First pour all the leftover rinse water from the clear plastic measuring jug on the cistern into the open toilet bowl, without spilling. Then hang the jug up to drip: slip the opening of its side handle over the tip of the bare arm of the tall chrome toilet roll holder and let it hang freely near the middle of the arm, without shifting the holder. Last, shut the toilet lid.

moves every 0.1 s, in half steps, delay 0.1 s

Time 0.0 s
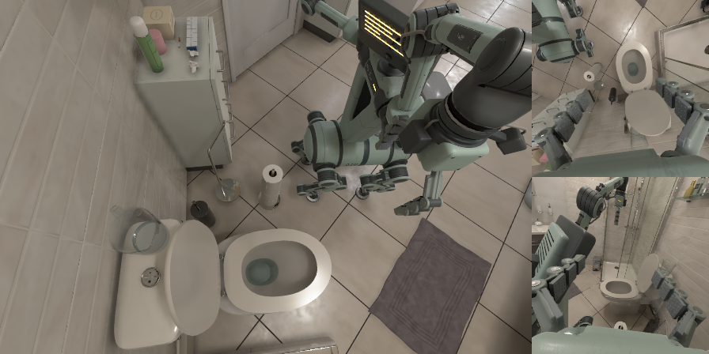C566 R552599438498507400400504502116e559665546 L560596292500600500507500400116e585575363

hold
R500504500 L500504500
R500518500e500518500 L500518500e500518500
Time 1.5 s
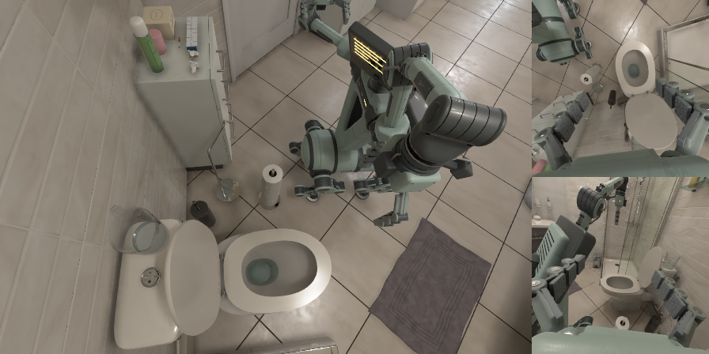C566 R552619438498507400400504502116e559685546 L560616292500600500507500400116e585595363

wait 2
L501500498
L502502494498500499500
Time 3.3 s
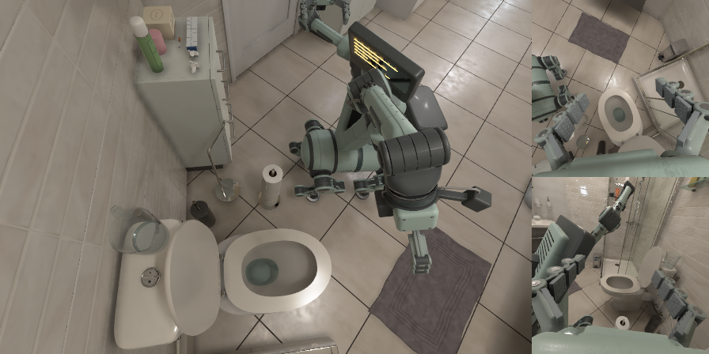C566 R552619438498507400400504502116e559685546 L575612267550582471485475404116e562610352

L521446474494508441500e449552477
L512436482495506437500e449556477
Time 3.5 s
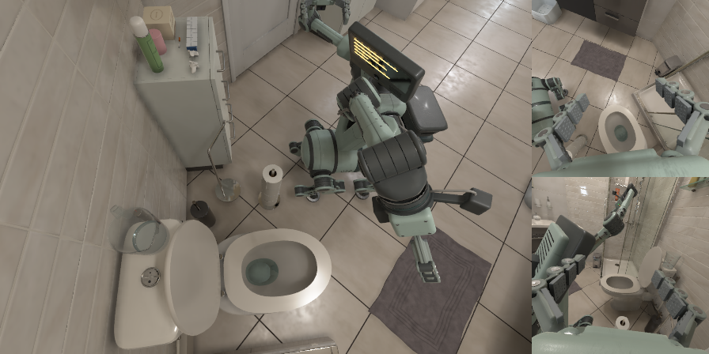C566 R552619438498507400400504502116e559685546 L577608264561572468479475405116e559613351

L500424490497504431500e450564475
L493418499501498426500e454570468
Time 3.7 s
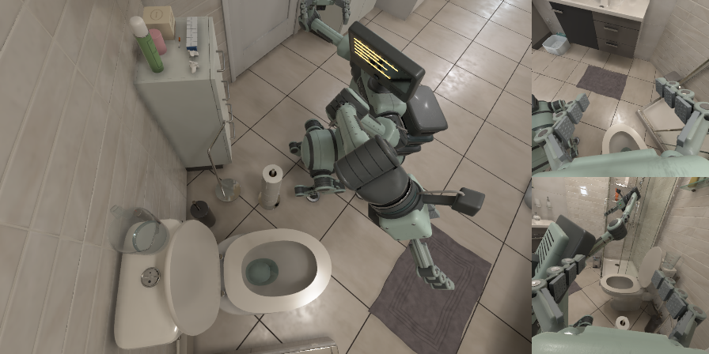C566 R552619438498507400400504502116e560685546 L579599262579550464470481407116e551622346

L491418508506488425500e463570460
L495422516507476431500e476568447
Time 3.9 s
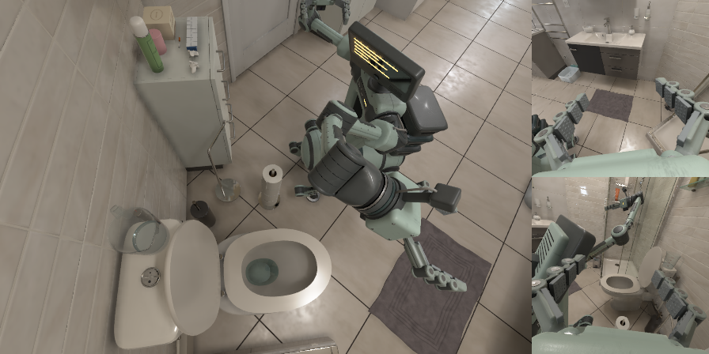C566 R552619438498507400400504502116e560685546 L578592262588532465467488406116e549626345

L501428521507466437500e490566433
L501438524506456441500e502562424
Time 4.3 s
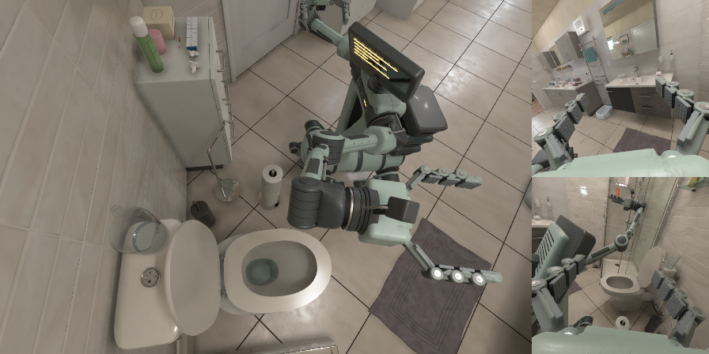C566 R552619438498507400400504502116e560685546 L577574267598481493495506400116e547643326

L445466530502442443500e528562420
L423482525502438443500e537562422
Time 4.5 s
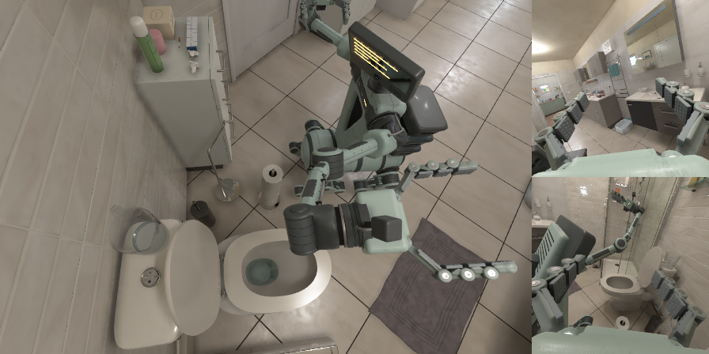C566 R552619438498507400400504502116e560685546 L574570270594466508511507401116e548646322

L404502518501436442500e543566421
L387526507498432442500e552562426
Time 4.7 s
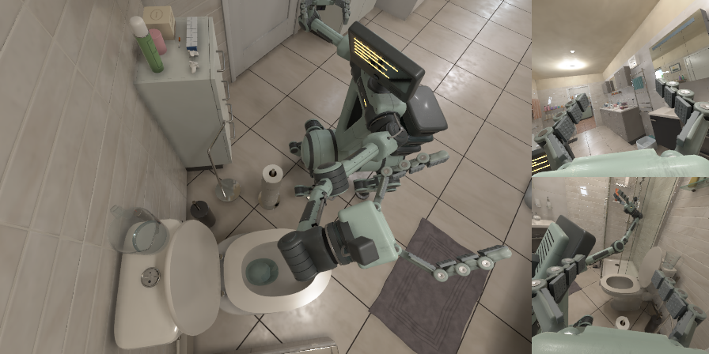C566 R552619438498507400400504502116e560685546 L565568273580447528534503406116e552653313

L375552492495430442500e559556430
L372582477491428441500e567556433
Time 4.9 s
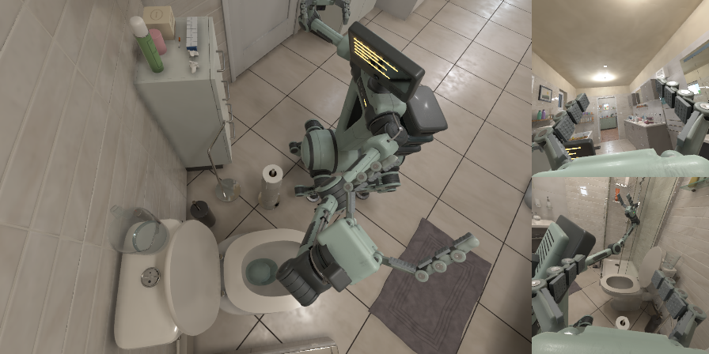C566 R552619438498507400400504502116e560685546 L549572274550429550561488422116e560663302

L375612458485428442500e576548441
Re500500500 L388632441482430442500e581540447
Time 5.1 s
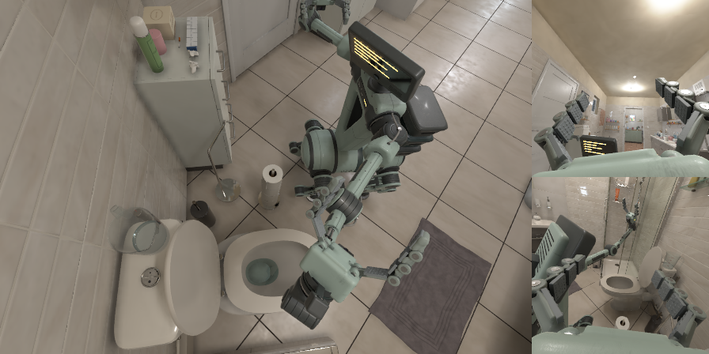C566 R552619438498507400400504502116e560685546 L534583271518424562575470442116e568668295

L400630440483434445500e573536454
L392592459485442452500e553526473
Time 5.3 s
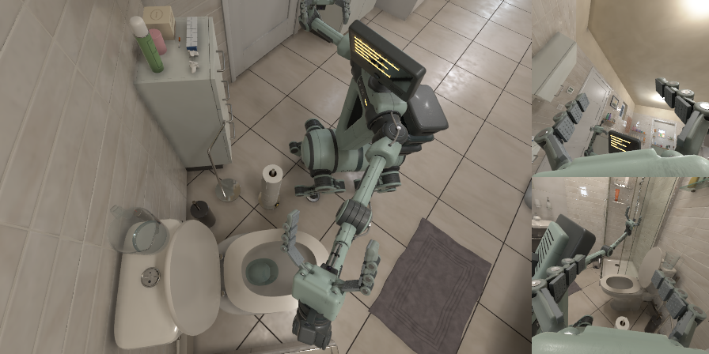C566 R552618438498507400400504502116e560685546 L525594266492426567579455459116e572670292

L374530496489450463500e527514486
L364486532494460475500e509504495
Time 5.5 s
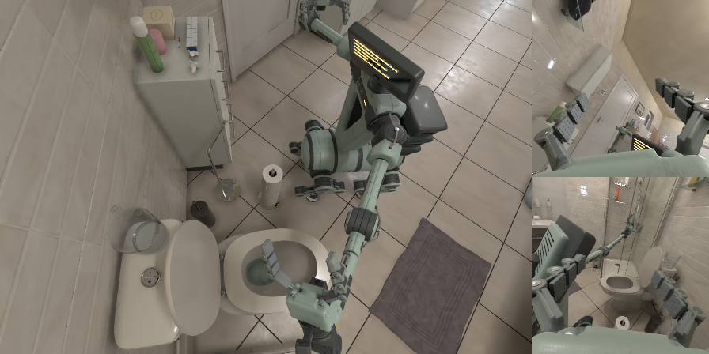C566 R552619437498507400400504502116e559685546 L513605261464434566576438480116e578673289

L362472556498468480500e496502499
L368476568500472484500e492508504
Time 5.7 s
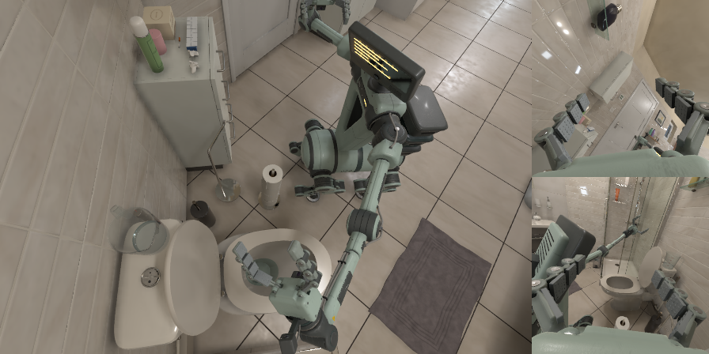C566 R552619438498507400400504502116e559685546 L494604266445442560571430496116e578674289

L375486572500472487500e493504502
L381496571503472490500e493504502
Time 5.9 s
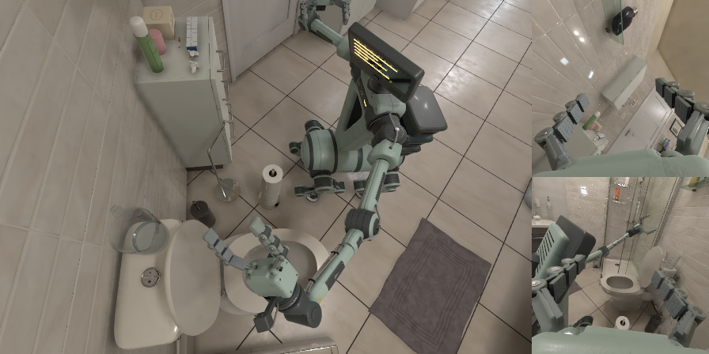C566 R552619438498507400400504502116e559685546 L483602272439445556568427502116e577674289

L390502566505472491500e489500504
L401508559506472492500e493498505
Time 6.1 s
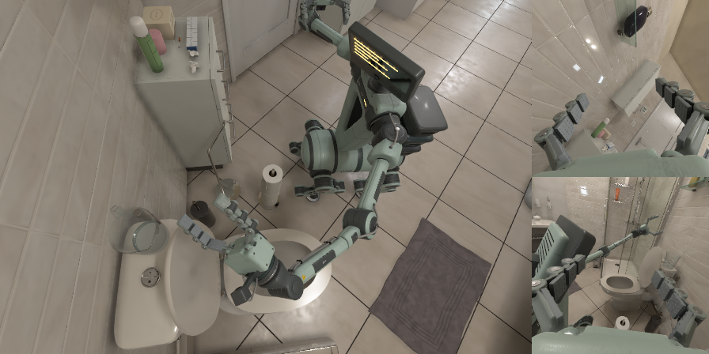C566 R552619438498507400400504502116e559685546 L470602280431447549564424509116e576674290

L411514549506470492500e491498505
L419524543506470489500e488498506
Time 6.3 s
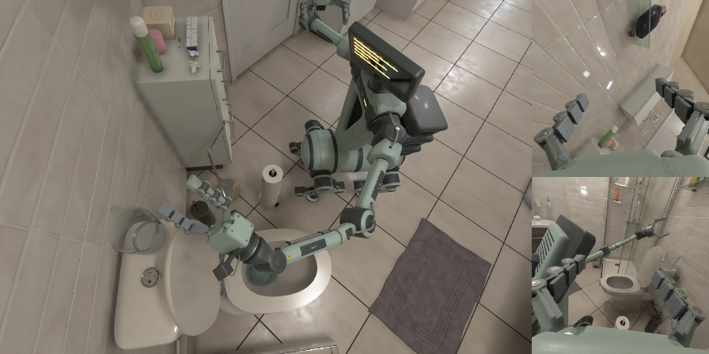C566 R552619438498507400400504502116e559685546 L456604288423449538560421516116e574674291

L423536541506470487500e489498507
L426548541504470485500e488494508
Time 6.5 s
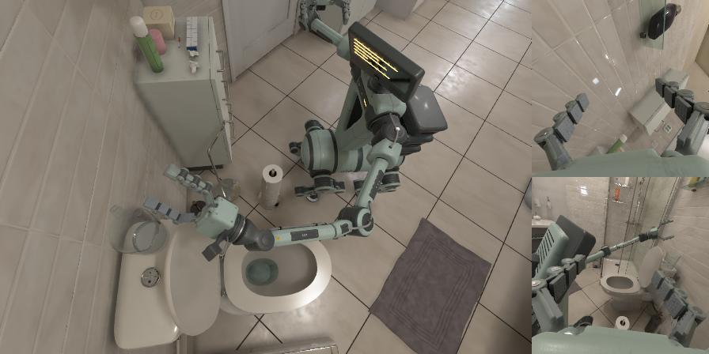C566 R552619438498507400400504502116e560685546 L447607292417452528554418521116e572674292

L429560543502472481500e484492510
L429570550498472478500
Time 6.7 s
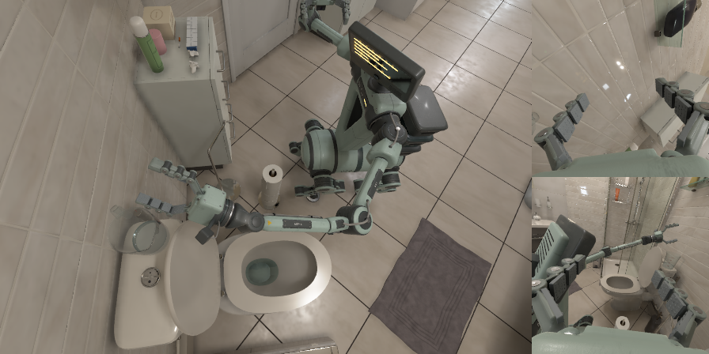C566 R552619438498507400400504502116e559685546 L439614297411457517546415526116e570673293

L427576559490470474500e470478522
L427580565484472469500e462466528
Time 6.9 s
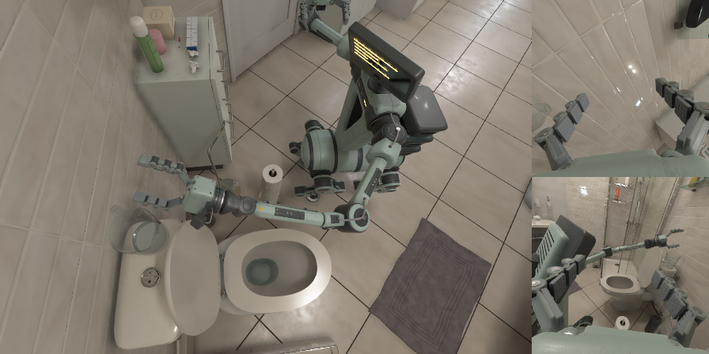C566 R552619438498507400400504502116e559685546 L431622303406466508535412533116e567671295

L435580565478474467500e461460533
L445574561474476469500
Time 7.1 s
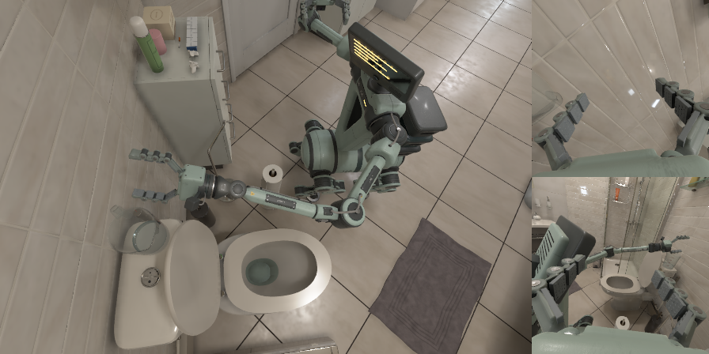C566 R552619438498507400400504502116e559685546 L424630308403475502524412540116e565670297

L456572555471476469500
L469568545468476466500
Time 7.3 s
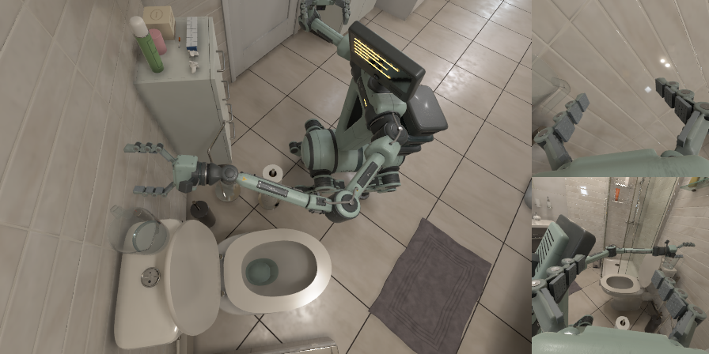C566 R552619438498507400400504502116e560685546 L417640316401489493506416554116e558663303

L482562535468478466500
L491558527468478466500
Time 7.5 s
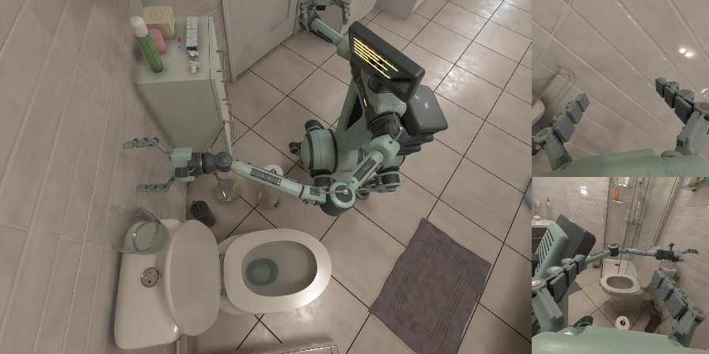C566 R552619438498507400400504502116e560685546 L414648321401499484490424564116e555659307

L498552519467480468500e478462536
L505542509467480471500e484458536
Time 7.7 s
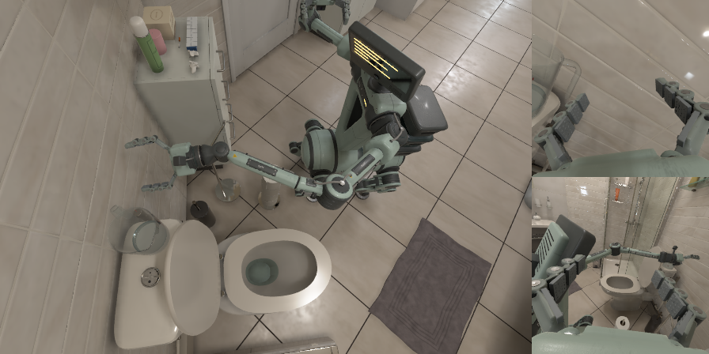C566 R552619438498507400400504502116e560685546 L414653323403506478479432570116e554657310

L513536500469480472500e485462534
L515530497471482472500e486466533
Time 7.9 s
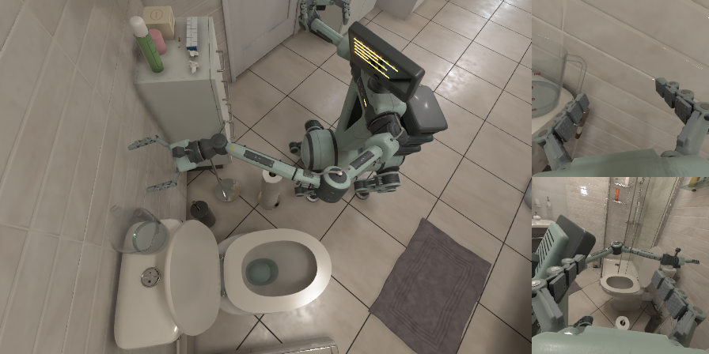C566 R552619438498507400400504502116e559685546 L415659324407515467464448578116e551651315

L518524494473482473500e491468531
L520516491475482477500e490474528
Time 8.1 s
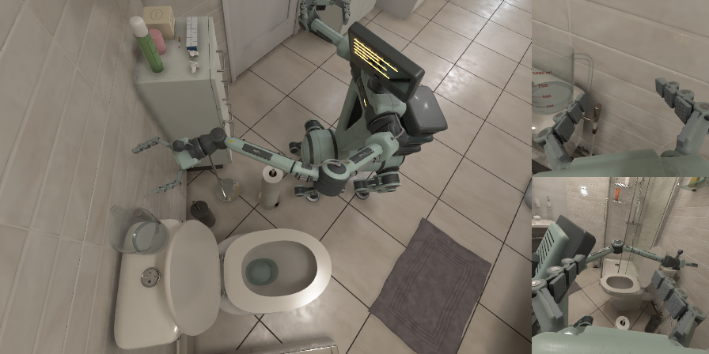C566 R552619438498507400400504502116e559685546 L417662323411520458454461580116e550647319

L522512489476484478500e493476525
L521508486479486481500e496474525
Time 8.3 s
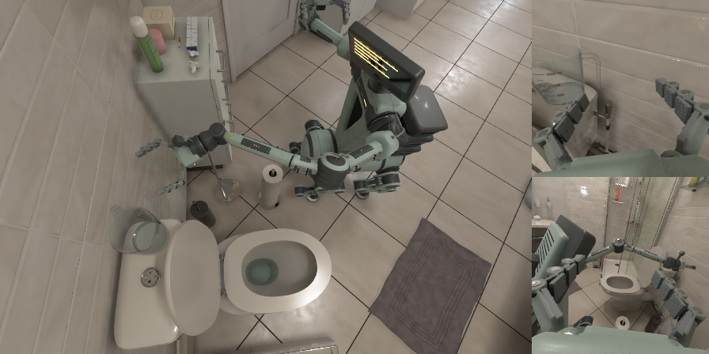C566 R552619438498507400400504502116e559685546 L419663322416522451446474580116e549645321

L521504486483488483500e497478520
L519502489484488485500e496486517
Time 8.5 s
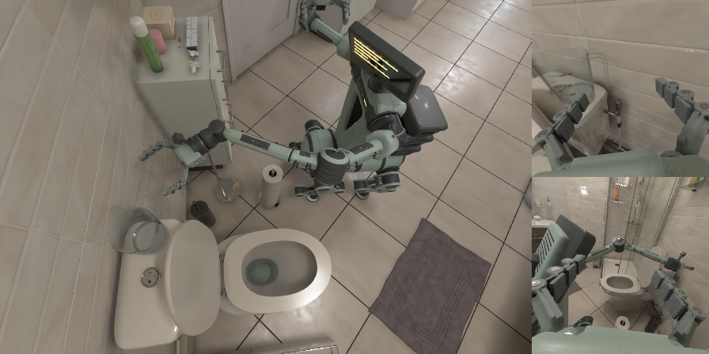C566 R552619438498507400400504502116e559685546 L421664320419523446442482579116e549643323

L516500490486490489500e496486517
L515500491489492491500e497488513
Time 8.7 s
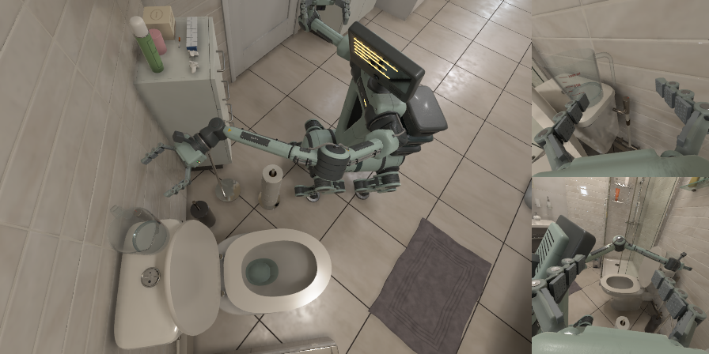C566 R552619438498507400400504502116e559685546 L423664319424524440437492577116e549640325

L512500492492492491500e498494509
L507498495495496493500e498492509
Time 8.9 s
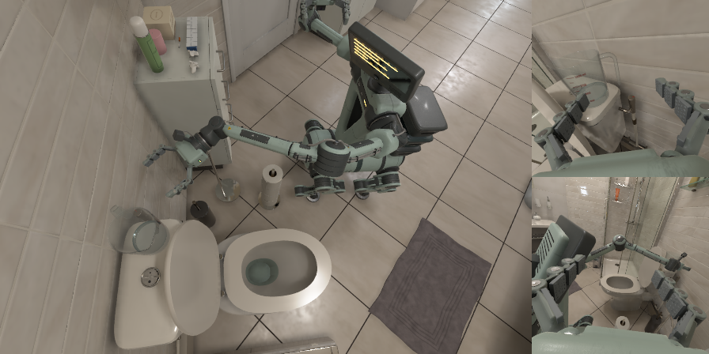C566 R552619438498507400400504502116e559685546 L425664318426524437435496576116e549640326

L504500498497498497500
hold
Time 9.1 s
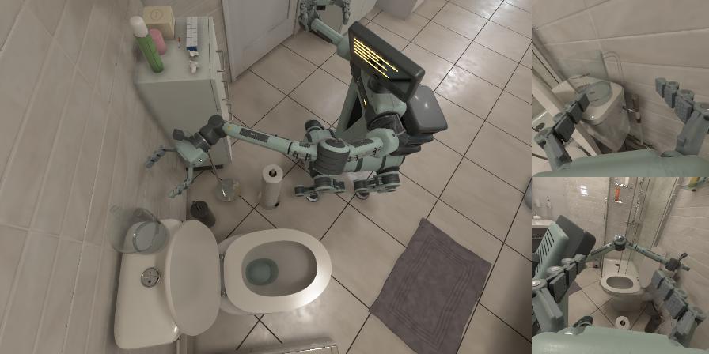C566 R552619438498507400400504502116e559685546 L426664317428524435433500575116e549639327

hold
L498502499500500500460
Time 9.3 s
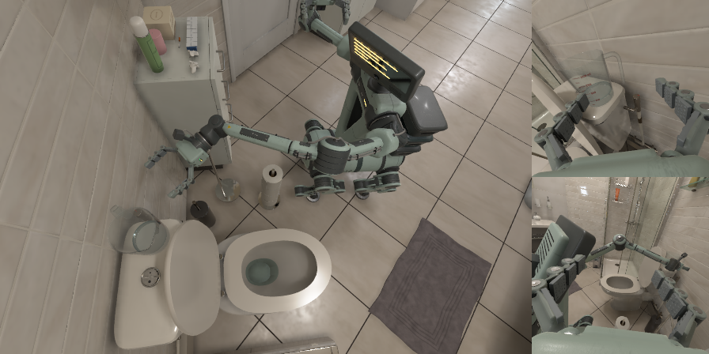C566 R552619438498507400400504502116e559685546 L426664317428524435433500574116e549639327

L492508494500502500460
L487514487500504500460e496520489
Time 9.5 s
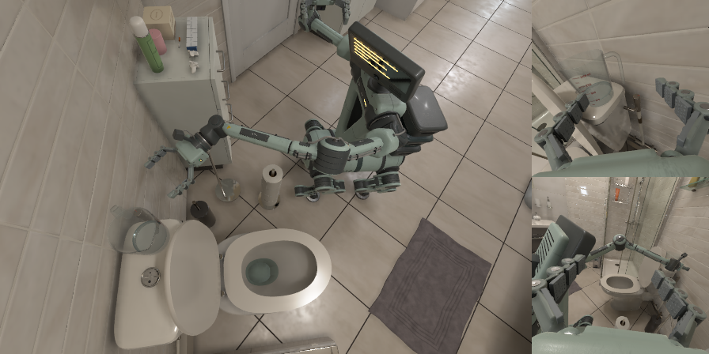C566 R552619438498507400400504502116e559685546 L425665317427524435434500575116e549640327

L485516483500504500500e494532482
L483518483500504500460e495534483
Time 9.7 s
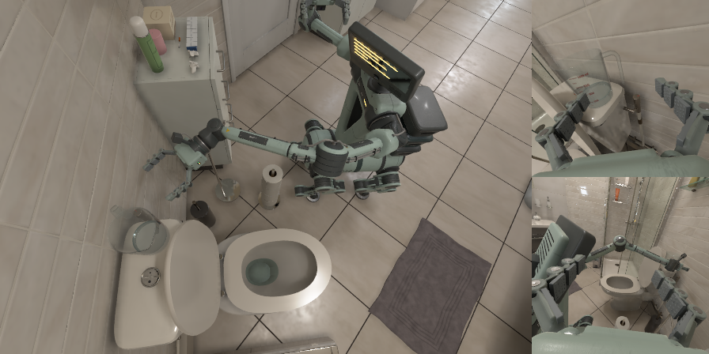C566 R552619438498507400400504502116e559685546 L424666315427524436434500575112e548641326

L484518482500504500460e494532485
L484518482500506500460e497526487
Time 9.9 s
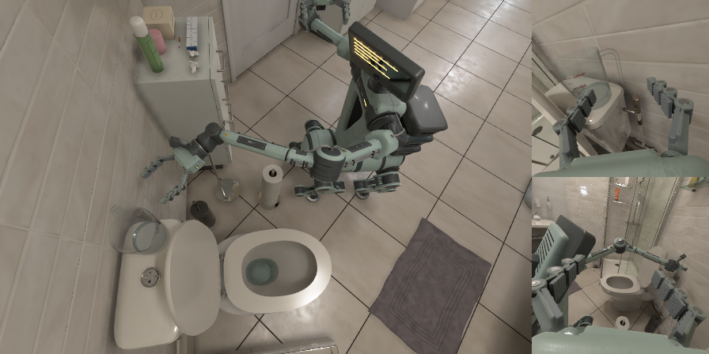C566 R552619438498507400400504502116e560685546 L421669313426525438436500577080e547647324

L484516482502506501460
L485516483500504500460
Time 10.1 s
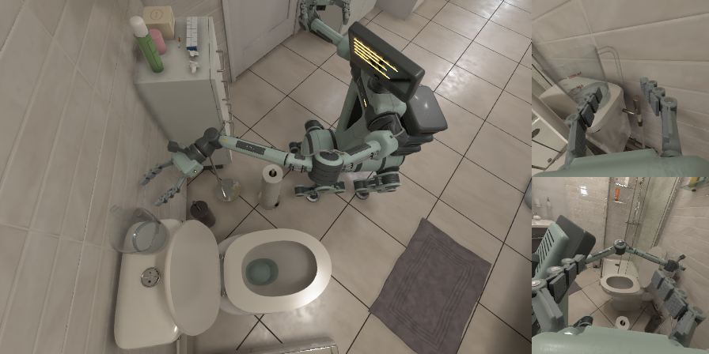C566 R552619438498507400400504502116e559685546 L419671311424525439437500578064e547649323

L483516483500504500466
L483518483500504500500
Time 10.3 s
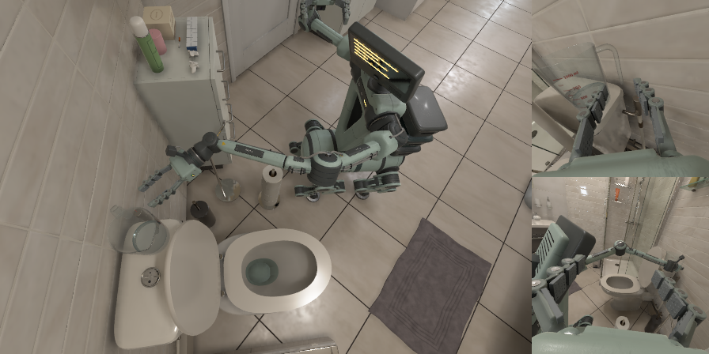C566 R552619438498507400400504502116e559685546 L417672309424525440439500579037e546650323

L481518482500504500500
L478514480
